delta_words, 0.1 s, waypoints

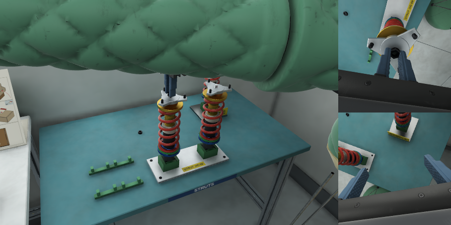R 397 360 941, -41 87 27, 56 0 83, 110. L 10 393 718, 1 100 0, 51 -1 -86, 16. Camera 744, 1 55 83, 100 -2 0

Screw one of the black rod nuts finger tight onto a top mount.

R right 0 tipaway 0 L right 0 cw 26 close 16
